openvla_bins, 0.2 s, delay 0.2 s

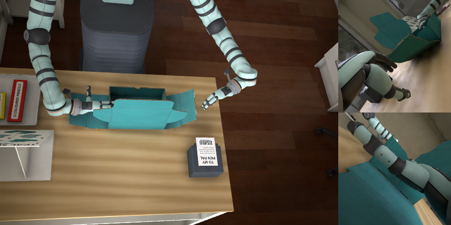R -264 -2 1317, 39 35 85, 92 -21 -33, 81, tips 103 9 31, 22 125 75, 5 128 86. L 163 -32 1356, -58 61 53, 54 -20 82, 56, tips 13 -5 104, 17 -73 105, 3 -73 105. Base. Camera 1221, 19 -41 -89

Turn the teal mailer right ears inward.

128 128 128 128 128 128 255 128 128 128 130 125 131 130 126 132 128 128 128 128 128 128 176 128 128 128 128 128 128 128 128 128 128 128 128
